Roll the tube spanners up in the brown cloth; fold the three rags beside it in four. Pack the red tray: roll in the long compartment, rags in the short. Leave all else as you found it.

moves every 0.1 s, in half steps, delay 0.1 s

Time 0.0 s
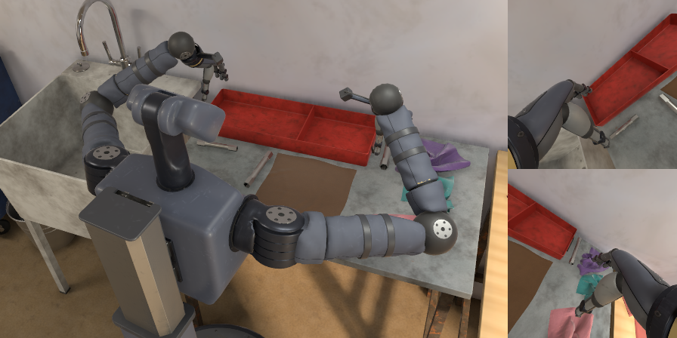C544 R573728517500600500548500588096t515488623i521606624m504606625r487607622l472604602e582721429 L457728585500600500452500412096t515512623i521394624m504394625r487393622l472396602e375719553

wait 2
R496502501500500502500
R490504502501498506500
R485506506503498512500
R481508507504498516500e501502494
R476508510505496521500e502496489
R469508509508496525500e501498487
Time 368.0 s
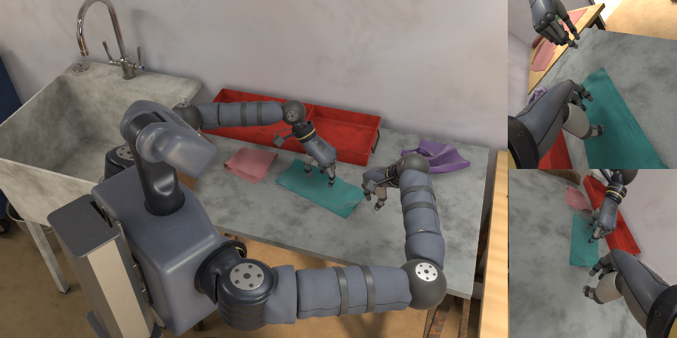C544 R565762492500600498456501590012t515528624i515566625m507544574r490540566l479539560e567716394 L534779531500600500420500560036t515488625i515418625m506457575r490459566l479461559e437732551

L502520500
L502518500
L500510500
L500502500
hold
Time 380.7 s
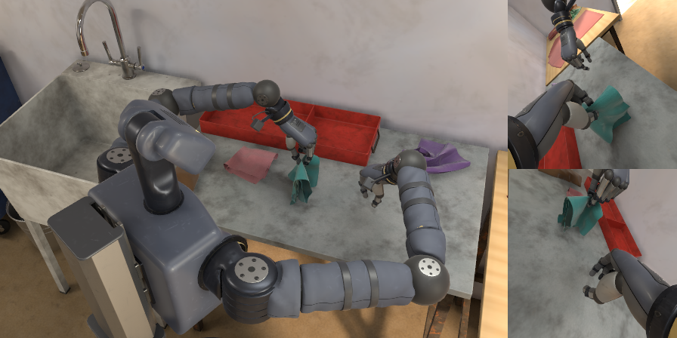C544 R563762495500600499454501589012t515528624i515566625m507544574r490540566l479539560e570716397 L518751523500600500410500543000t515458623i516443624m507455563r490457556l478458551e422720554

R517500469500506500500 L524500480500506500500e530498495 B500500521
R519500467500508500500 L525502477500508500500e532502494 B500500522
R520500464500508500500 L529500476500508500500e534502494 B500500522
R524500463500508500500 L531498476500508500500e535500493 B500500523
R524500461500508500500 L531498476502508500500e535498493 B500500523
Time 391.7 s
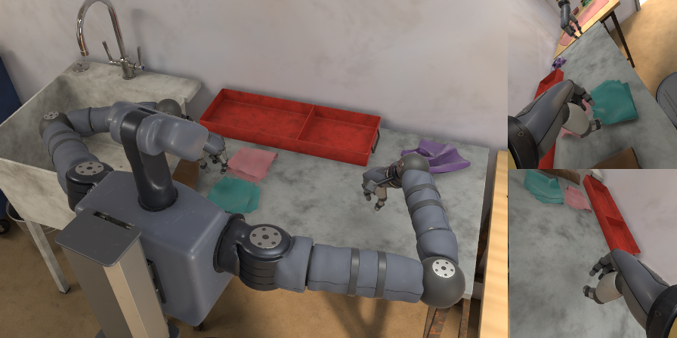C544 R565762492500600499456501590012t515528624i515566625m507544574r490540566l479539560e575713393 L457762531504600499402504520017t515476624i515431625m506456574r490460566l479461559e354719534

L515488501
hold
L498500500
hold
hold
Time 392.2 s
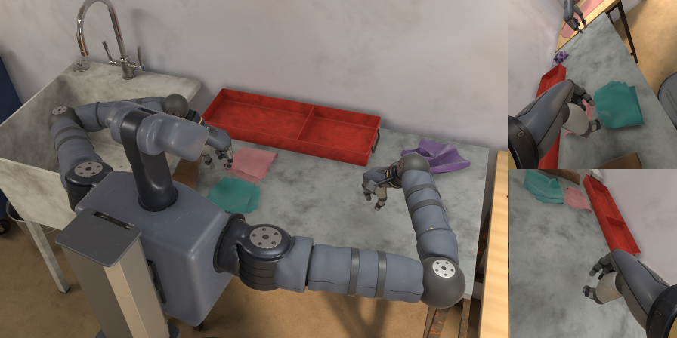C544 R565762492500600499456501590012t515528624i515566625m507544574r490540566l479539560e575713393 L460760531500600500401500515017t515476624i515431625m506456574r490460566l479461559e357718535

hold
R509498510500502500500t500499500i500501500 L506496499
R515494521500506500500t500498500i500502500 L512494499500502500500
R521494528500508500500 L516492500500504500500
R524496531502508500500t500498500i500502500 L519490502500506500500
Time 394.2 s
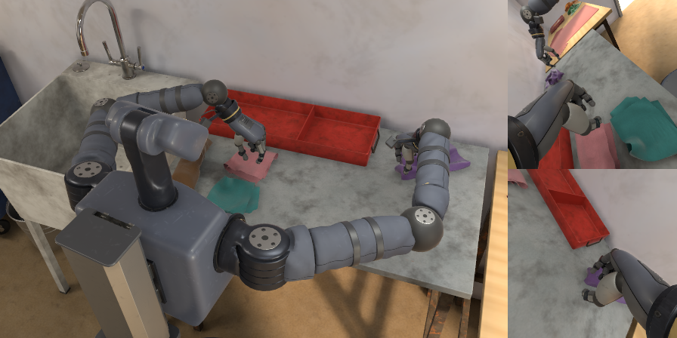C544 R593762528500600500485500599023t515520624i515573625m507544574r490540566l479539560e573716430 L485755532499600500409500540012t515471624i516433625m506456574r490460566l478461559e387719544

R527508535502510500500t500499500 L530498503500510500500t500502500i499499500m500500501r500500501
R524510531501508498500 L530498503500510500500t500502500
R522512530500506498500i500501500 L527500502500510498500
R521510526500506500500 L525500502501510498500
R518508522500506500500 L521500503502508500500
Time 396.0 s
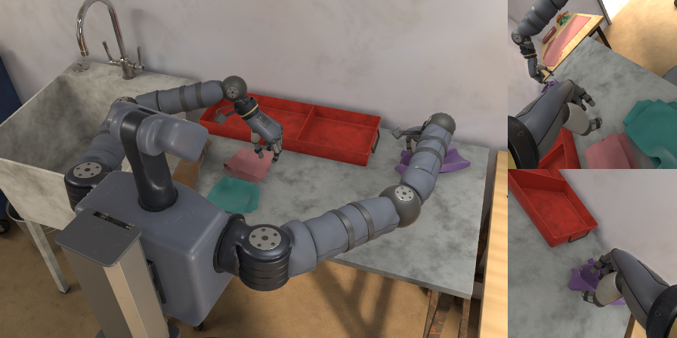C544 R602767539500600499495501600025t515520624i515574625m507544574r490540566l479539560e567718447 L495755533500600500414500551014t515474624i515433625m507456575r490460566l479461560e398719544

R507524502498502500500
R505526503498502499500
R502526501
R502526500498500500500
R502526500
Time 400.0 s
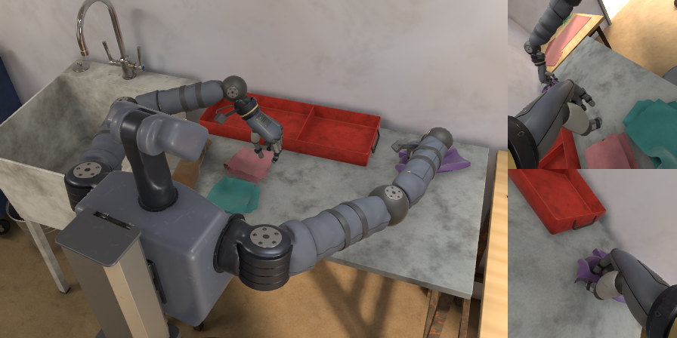C544 R603781539500600497496503600000t516539623i517555624m507545563r490543556l478542551e563724452 L495755533500600500414500551014t515474624i515433625m507456575r490460566l479461560e398719544

R489500480
R487498472500502500500
R485500471t500508498
R483500473
R481500474
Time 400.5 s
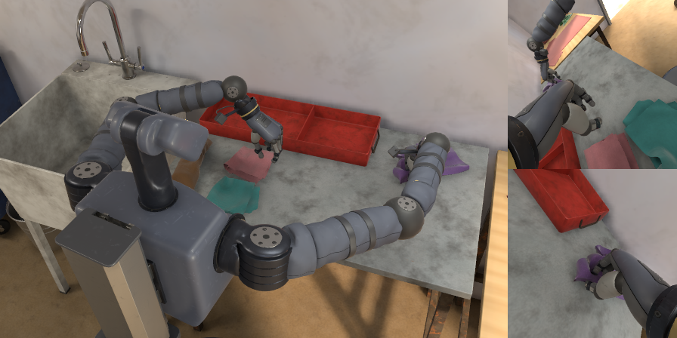C544 R600781533500600497497503600000t516539624i517555624m507545563r490543556l478542551e570722439 L495755533500600500414500551014t515474624i515433625m507456575r490460566l479461560e398719544

R483498471t500508497i501492497
R482498467
R480500468
R480500468
R480500468500502500500
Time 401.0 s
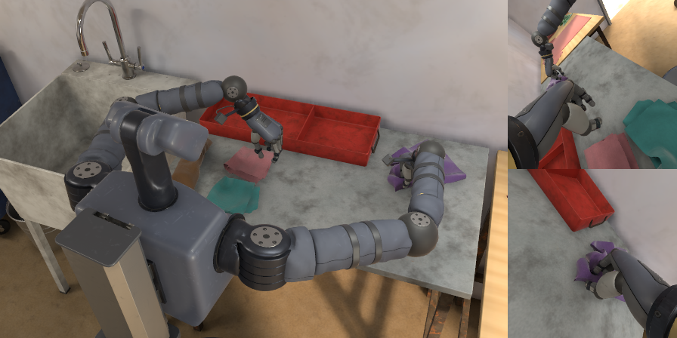C544 R594780524501600497497503600000t516539623i516555624m507545563r490543556l478542551e573722427 L495755533500600500414500551014t515474624i515433625m507456575r490460566l479461560e398719544

R478500468
R476498469
R476498469
R476500469
R474500469
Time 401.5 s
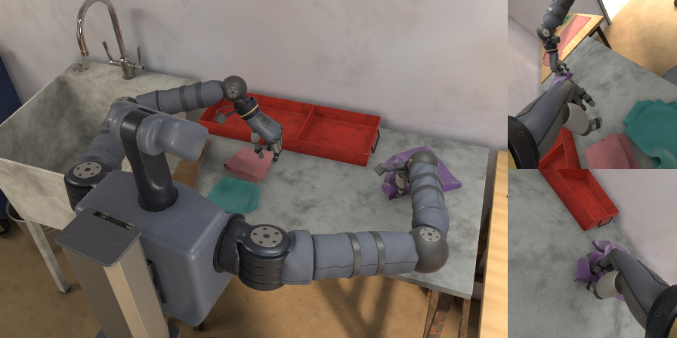C544 R588780516501600497498503600000t516539623i516555624m507545563r490543556l478542551e575720416 L495755533500600500414500551014t515474624i515433625m507456575r490460566l479461560e398719544

R470500470499498502500e503488470
R468500471
R465498474500496500500
R461500475500496500500
R459500477500496500500
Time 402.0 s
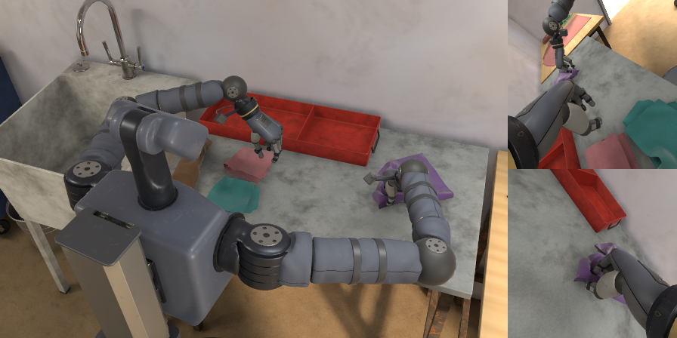C544 R578780508500600497496503600000t516539623i516555624m507545563r490543556l478542551e576718407 L495755533500600500414500551014t515474624i515433625m507456575r490460566l479461560e398719544

R457500477500494500500
R456500480500494500500
R456500480500494500500
R455500482
R455500482499496502500
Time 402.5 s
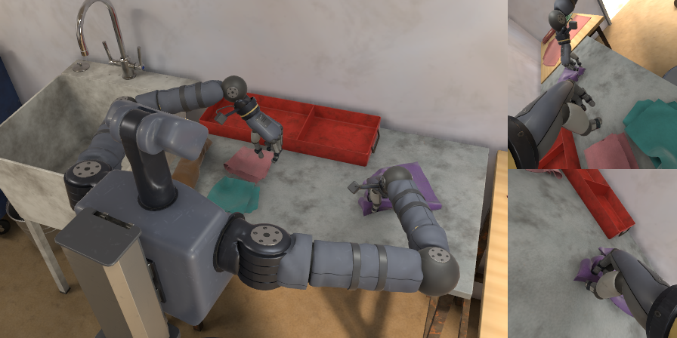C544 R566780502501600497491503600000t516539623i516555624m507545563r490543556l478542551e576718402 L495755533500600500414500551014t515474624i515433625m507456575r490460566l479461560e398719544

R457500484499494502500
R459500485500494500500
R458498488500494500500
R458498488500494500500
R458500490500494500500
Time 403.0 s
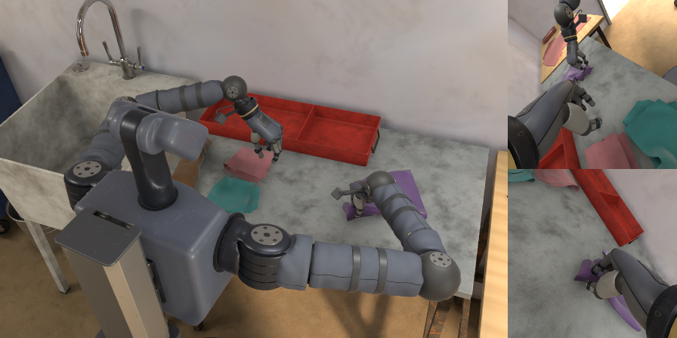C544 R554780498501600497485503599000t516539623i516555624m507545563r490543556l478542551e575718399 L495755533500600500414500551014t515474624i515433625m507456575r490460566l479461560e398719544

R457500494500494500500
R458500496500494500500
R459500493500494500500
R459500493500494500500
R462500495500494502500e502496508
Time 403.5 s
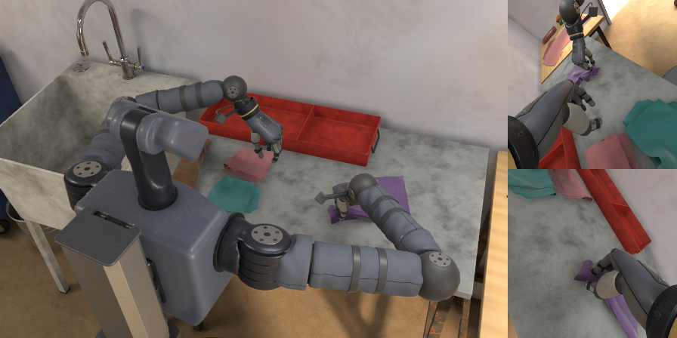C544 R543780497501600497480503598000t516539623i516555624m507545563r490543556l478542551e575719401 L495755533500600500414500551014t515474624i515433625m507456575r490460566l479461560e398719544

R464500494500494502500
R465498492500494500500
R468500487498496500500
R472500486500496500500
R474500486500496500500
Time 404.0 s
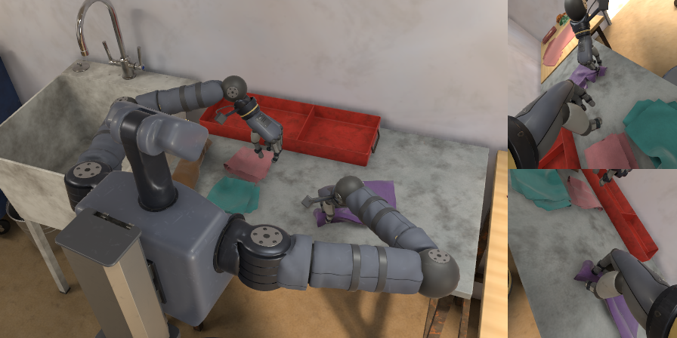C544 R534780494501600497475503597000t516539623i516555624m507545563r490543556l478542551e576719402 L495755533500600500414500551014t515474624i515433625m507456575r490460566l479461560e398719544

R476500485500496500500
R478500485500496500500
R480500486500496500500
R487500491
hold
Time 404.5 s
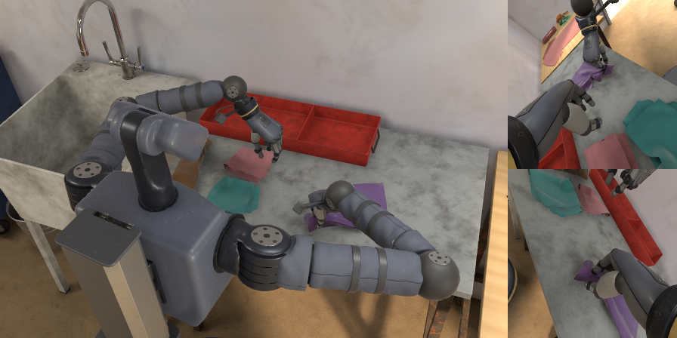C544 R529780491501600497472503596000t516539623i516555624m507545563r490543556l478542551e575719401 L495755533500600500414500551014t515474624i515433625m507456575r490460566l479461560e398719544

hold
hold
R490498502498504500500
R481498505498510500500
R475498508500514500500
R473498509500514500500
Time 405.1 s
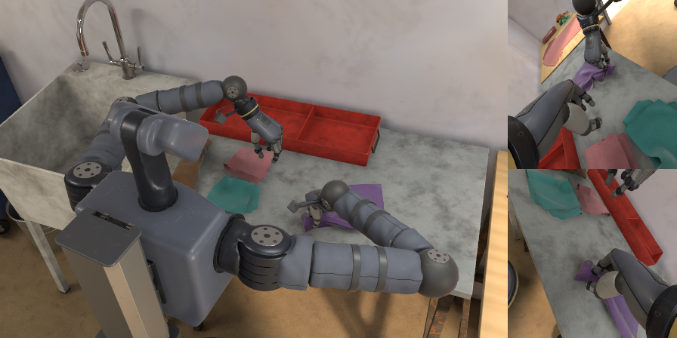C544 R525780492501600496478504598000t516539623i516555624m507545563r490543556l478542551e576720404 L495755533500600500414500551014t515474624i515433625m507456575r490460566l479461560e398719544

R471498509500516500500
R469498509500516500500
R467498510500518500500
R466498512500518500500
R466500514500518500500
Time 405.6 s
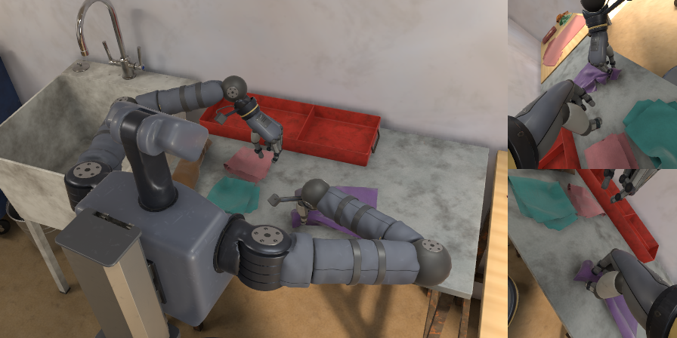C544 R517780495500600496494504600000t516539623i516555624m507545563r490543556l478542551e575724414 L495755533500600500414500551014t515474624i515433625m507456575r490460566l479461560e398719544

R468500512500518500500
R468500512500516498500e490512552
R468500514500516498500e488510554
R472500513500516500500
R474502510500514500500
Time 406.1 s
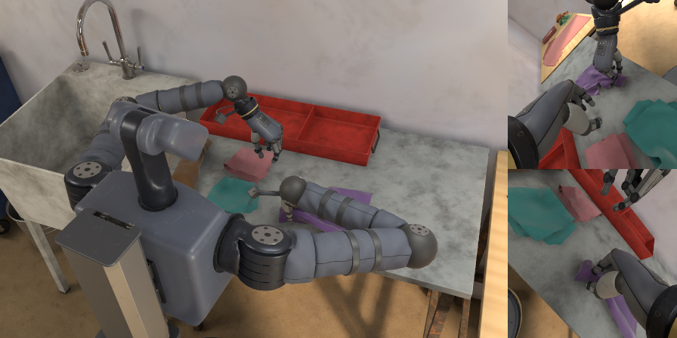C544 R508780498499600496511504599000t516539623i516555624m507545563r490543556l478542551e572728428 L495755533500600500414500551014t515474624i515433625m507456575r490460566l479461560e398719544

R476502510500512500500
R480500509500512500500
R489500505
hold
R500500500
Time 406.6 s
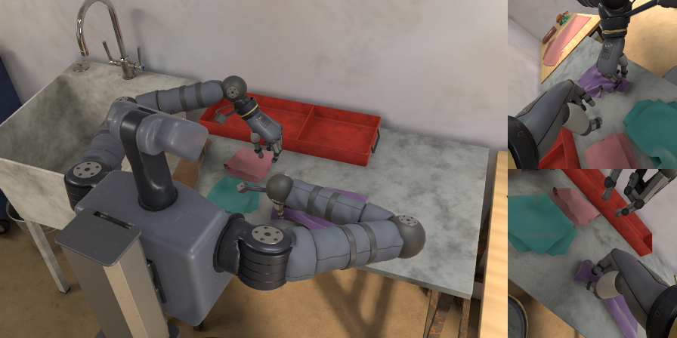C544 R504780500499600496519504598000t516539623i516555624m507545563r490543556l478542551e569731435 L495755533500600500414500551014t515474624i515433625m507456575r490460566l479461560e398719544

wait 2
Rt500505498i501495498m500500502r500499502l500499501
Rt500499500i500501500m500499504r500499504l501498505
Rt499495501i499505501m499499509r501497507
Rt500491501i499508501m499499506r500498508
Rt500492501i499507501r500499505l500500502
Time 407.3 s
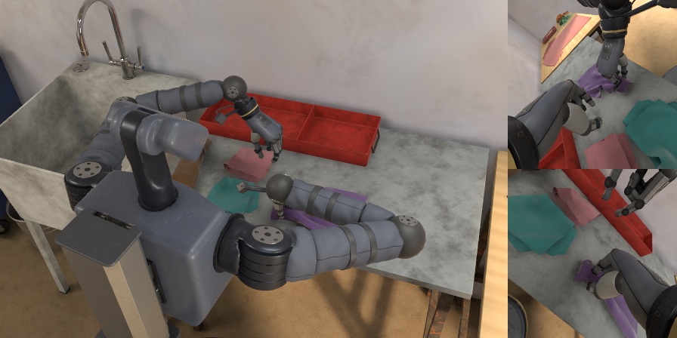C544 R504780500499600496518504598000t515537624i516558625m506543569r490540561l479540555e569731435 L495755533500600500414500551014t515474624i515433625m507456575r490460566l479461560e398719544

Rt500496500m500500502r500501503l500500502
Ri500501500m500500502r500500502
Rt500498500i500502500m500500502r500500501l500500502
Rm500500502
Rt500496500i499504500
Rl501499501
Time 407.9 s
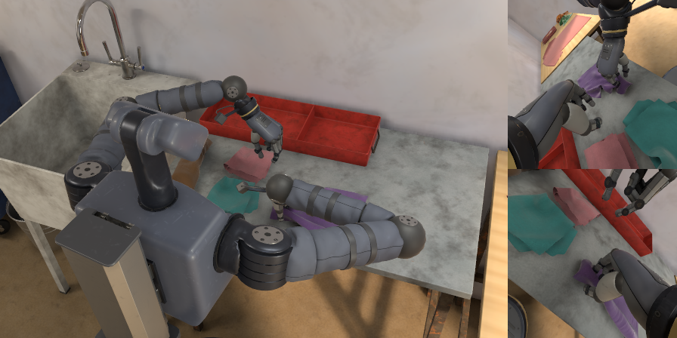C544 R504780500499600496518504598009t515529624i516564625m506543574r490540566l478540559e569731435 L495755533500600500414500551014t515474624i515433625m507456575r490460566l479461560e398719544

hold
Rt500499500
Rt500497500i500503500
hold
hold
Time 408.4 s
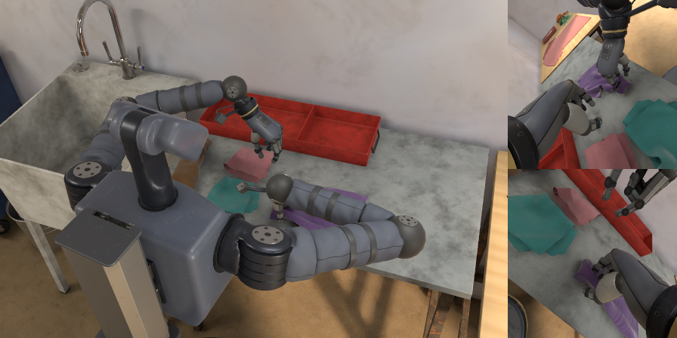C544 R504780500499600496518504598015t515526624i515568625m506543574r490540566l479539559e569731435 L495755533500600500414500551014t515474624i515433625m507456575r490460566l479461560e398719544

hold
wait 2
R500484500
R502466500
R502458500500498500500
R503458497500496500500
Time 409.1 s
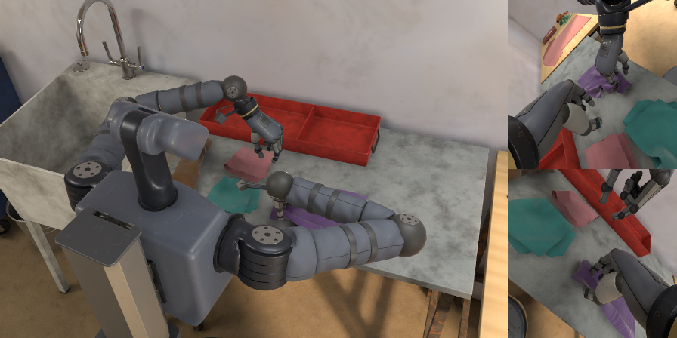C544 R504775500499600497518504598017t515524624i515569625m506543574r490540566l479539559e570728435 L495755533500600500414500551014t515474624i515433625m507456575r490460566l479461560e398719544

R505462497500496500500
R508470498500494500500
R512476499500492500500
R517482496500490500500t500501500e514478472
R524484496500486500500
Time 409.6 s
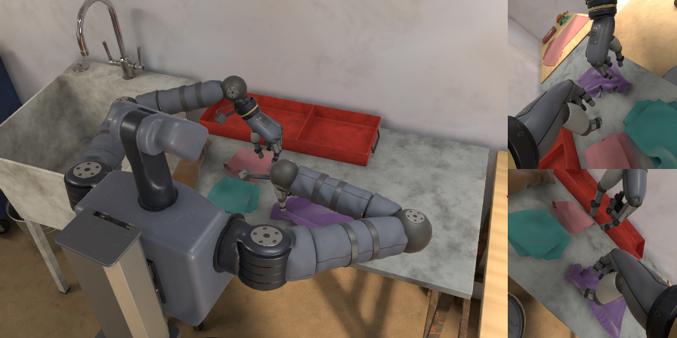C544 R506767500499600496512504599017t515524624i515569625m506543574r490540566l479539559e572722431 L495755533500600500414500551014t515474624i515433625m507456575r490460566l479461560e398719544

R530484497500484500500
R536486495502482500500
R542488494502478500500
R548488495500474500500t500505499i500496499m500500499r500500499l500500499
R554490495500472500500t500499500i500501500m500501500r500501500l500500501
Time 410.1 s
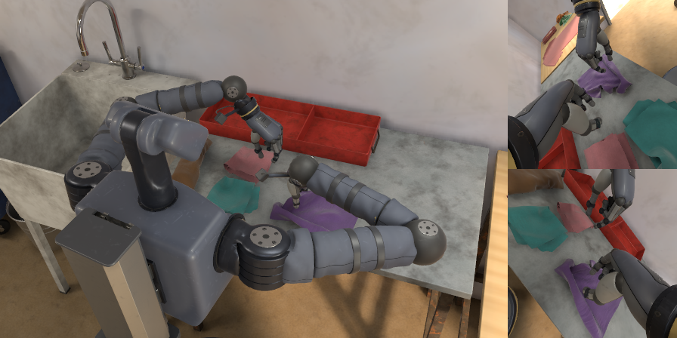C544 R516763498501600497494503600016t515525624i515569625m506543574r490540566l479539559e576718417 L495755533500600500414500551014t515474624i515433625m507456575r490460566l479461560e398719544

R559490496500470502500t500503500i500497500m500500499r500500499l500500499
R561492496500468502500t500498501i500502501m500500501r500500501l500500501
R563494495502468500500t500503500i500497500m500500499r500500499l500500499
R563496495502468500500t500498500i500501500m500500501r500500501l500500501
R562496493500468500500
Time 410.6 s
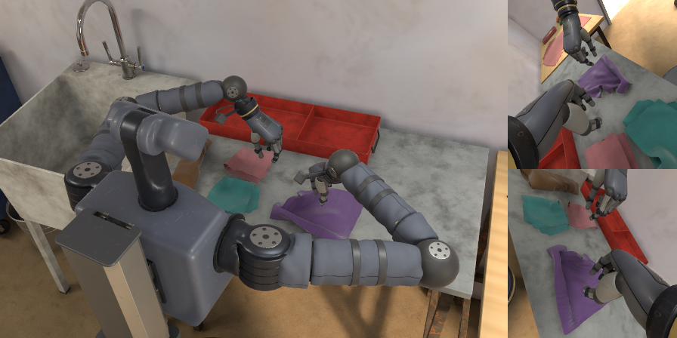C544 R531761497500600498468502595014t515527624i515568625m506543574r490540566l479539559e576716405 L495755533500600500414500551014t515474624i515433625m507456575r490460566l479461560e398719544

R560498494500468500500t500498500i500501500
R556500495500470500500
R549500496500474498500
R528500497501484498500
R508500500r500500499
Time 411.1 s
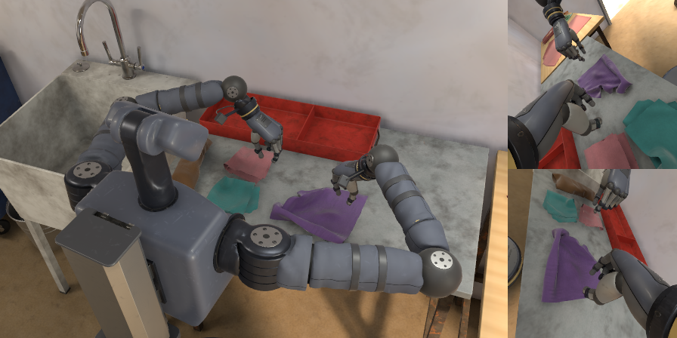C544 R548760496501600498442502581015t515526624i515568625m506543574r490540567l478539560e576716400 L495755533500600500414500551014t515474624i515433625m507456575r490460566l479461560e398719544

hold
R500500500
hold
hold
R505502511498494500500 L507502496500492500500
R510504524498486500500e503500528 L517506492500486500500
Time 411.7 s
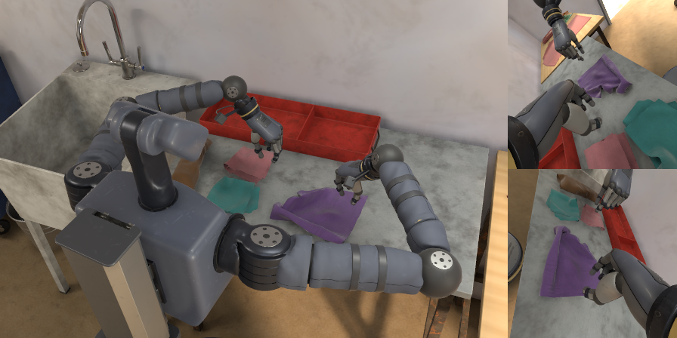C544 R548760496501600499441502581015t515526624i516568625m506543574r490540566l478539560e576716400 L495755533500600500414500551014t515474624i515433625m507456575r490460566l479461560e398719544

R514506532500482500500 L524510490500482500500
R516508533500482500500 L526512490500478500500
R516510533500482500500t500505499i500496499m500500499r500500499l500500499 L526514490500476500500
R516512533500482500500t501500500i499500500m499500500r500500501 L528514489500476500500
R516514533500482500500t500504499i500497499m500500499r500500499 L530516487502476500500
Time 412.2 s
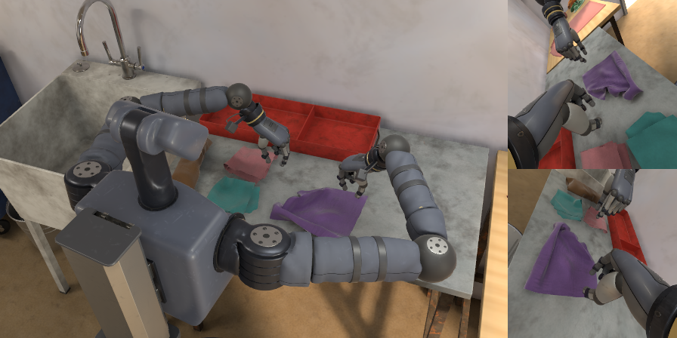C544 R553762504501600498428502569012t515528624i516566625m506543574r490540565l478539559e576718414 L502758530500600500405500532014t515474624i515433625m507456575r490460566l479461560e402719544

R514516534500482500500t500498501i500502501m500500501r500500501l501500500 L532518488502476500500
R514518532500482500500t500503500i500497500m500500499r500500499 L532518488500476500500
R513520528500482500500t501507499i501493499m500500497r500500497l501500497 L532520488500476500500
R510522526500484500500t500499500i499500500m500500501r500500501l500500501 L531522491500476500500e524500496
R510522524500486500500m500500502r500500501l500500501 L531522491500478500500e528500495
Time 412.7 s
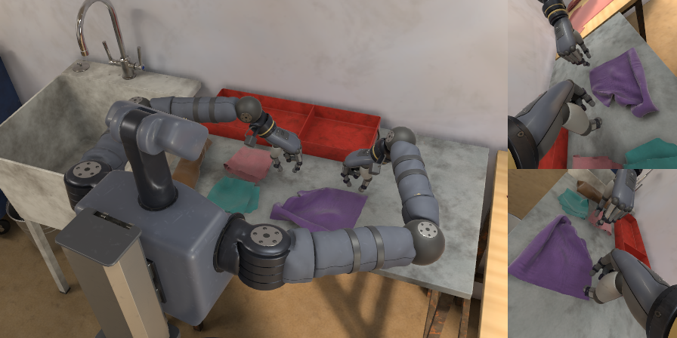C544 R557767513501600498417502556006t516532624i516563625m506543572r490540564l479539558e574721426 L511764527499600500400499509014t515474624i515433625m507456575r490460566l479461560e409719543

R510524522502488500500i499505501 L529522491502480500500e532502494
R509526518501490498500e493502529 L529524493502480500500
R506526517500490498500 L527524493500482500500
R504526516500492500500 L523522494500484498500
R503526512500494500500 L520522497500486498500
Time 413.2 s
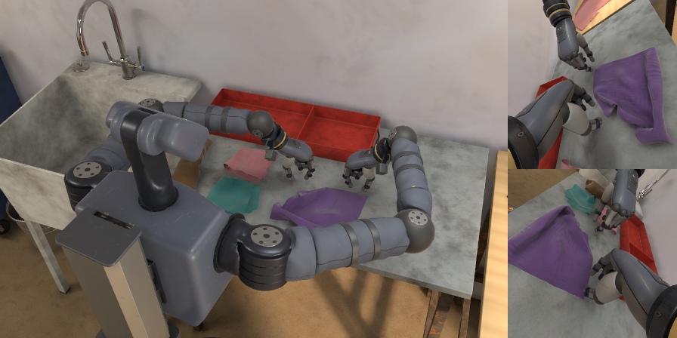C544 R559774519501600499411502546013t515527624i515567626m506543575r490540566l479539559e571724435 L519770525499600500400499490014t515474624i515432625m507456575r490460566l479461560e417721541

R502520508500494500500 L520518497500490500500
R501512504 L512510497
L501502498502498500500
L498500500
hold
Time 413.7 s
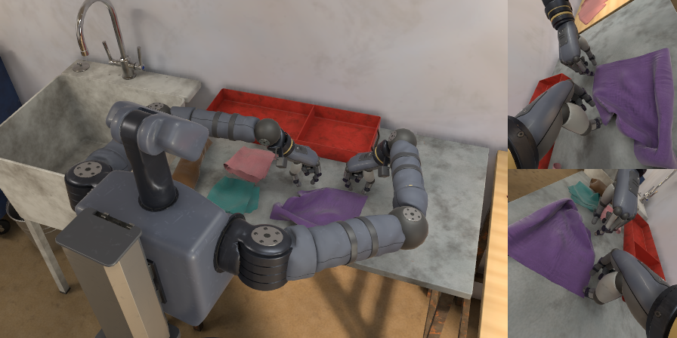C544 R560778520501600499410502543013t515527624i515567626m506543575r490540566l479539559e570725437 L522773524500600500401500484014t515474624i515432625m507456575r490460566l479461560e420722540

R500500500
hold
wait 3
L502504501498498500500
R500502500 L504508501
R500504500 L506512501500498500500
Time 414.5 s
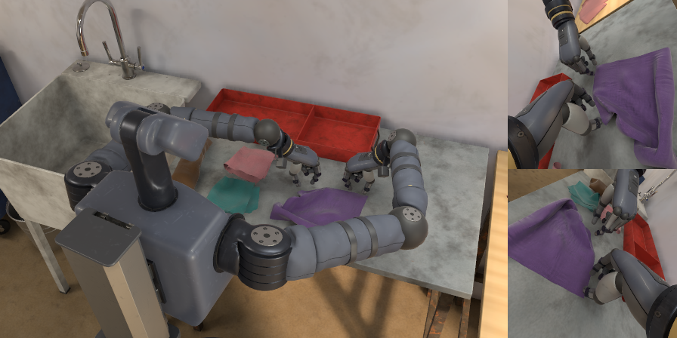C544 R559778520501600499410502543013t515527624i515567626m506543575r490540566l479539559e570725437 L522774524500600500401500483014t515474624i515432625m507456575r490460566l479461560e420723540

R500504500 L506514501500496500500
R500504498 L504514501500496500500
R498506499 L504514501
R500506500 L504516501
R500508500 L502518500
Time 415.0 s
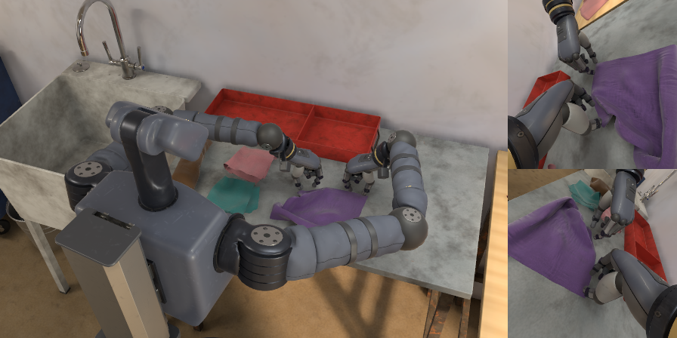C544 R559780520501600499410502543013t515527624i515567626m506543575r490540566l479539559e570726437 L524778525500600500402500481014t515474624i515432625m507456575r490460566l479461560e422725539

R500508498 L500516500500498500500
R498508499 L500514500
R500508498502500500500 L500514500
R500508500 L498512500
R500504500 L498506500
